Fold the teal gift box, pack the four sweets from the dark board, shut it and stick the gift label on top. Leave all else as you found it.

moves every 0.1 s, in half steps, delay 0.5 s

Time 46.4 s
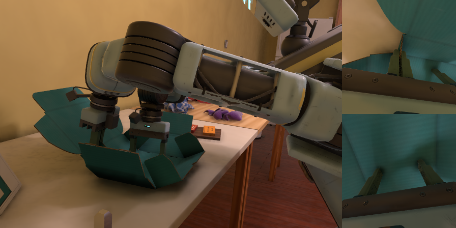C512 R488590474496599487404500527080e537524542 L454574449482598507535500594003e492506376

L511536501495506489500
hold
hold
hold
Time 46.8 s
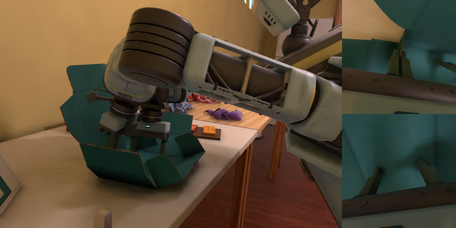C512 R488590474496599487404500528080e537524541 L463575446470595512535499594003e494503368

L515526494495498489500
L524522488496492491500
L531528484
L535534483495498489500
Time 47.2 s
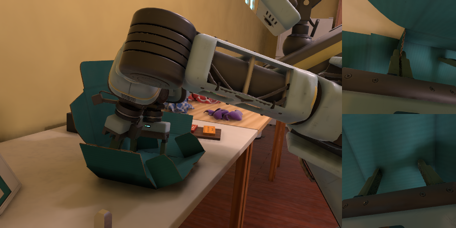C512 R488590474496599486404500528080e537524541 L465576446470595512535500594002e494503368

L528530487
hold
hold
R500500510
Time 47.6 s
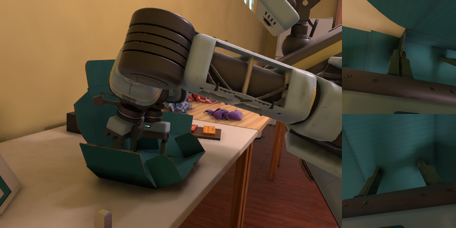C512 R488590474496599486404500528080e537524542 L466577445469595511533500594003e494503367

R506466515504508499505
R516428517506506499500
R530406519506502499500e514440517
R542410529510500498500
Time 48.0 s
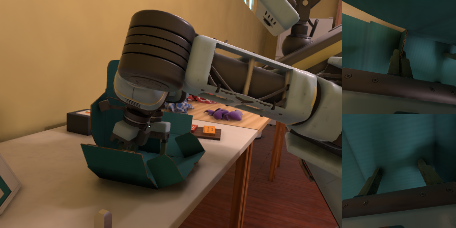C512 R488590474496599486404500528080e537524542 L470580444470595511532500595002e494504366

R554420534511500495500
R572438540511500495500
R584458541511500495500
R586484539e542476545
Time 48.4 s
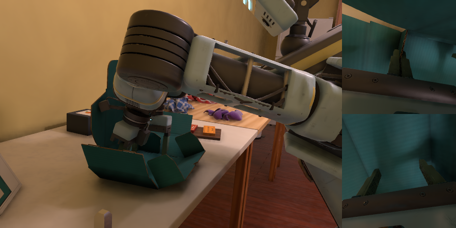C512 R490583476497599489405500530085e538520543 L470580444471595511532499595002e494504366

R578506530504502499500
R557528521
R532546513501500498500
R514562507
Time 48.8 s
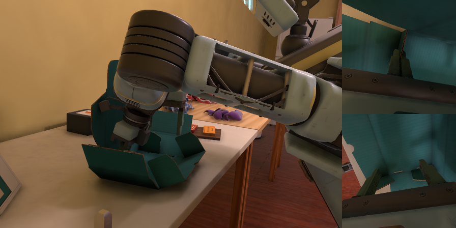C512 R501566484498600496405500530085e544509550 L470580444471595511532499595002e494504366

R502564501
R500540498
hold
R498502500
